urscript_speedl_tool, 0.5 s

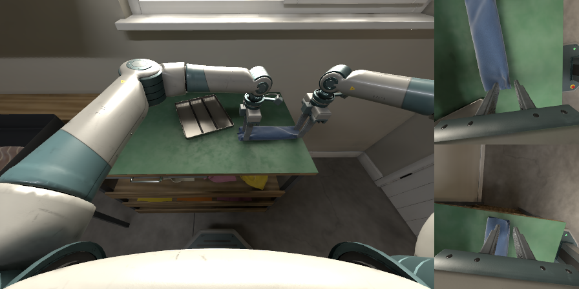R 384 502 466, 0 100 3, 0 3 -100, 37. L 132 503 454, 0 100 3, 1 3 -100, 42. Base. Head 0 52. Camera 552, 0 79 61, 100 0 0

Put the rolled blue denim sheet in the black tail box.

speedl(in_tool([0.000, 0.001, 0.023, 0.00, 0.00, 0.00]), a=5) # right
rq_move(182) # right
speedl(in_tool([-0.001, 0.000, 0.025, 0.00, 0.00, 0.00]), a=5) # left
rq_move(171) # left
set_base([0.000, 0.000, 0.000])
set_head([0.00, 0.00])
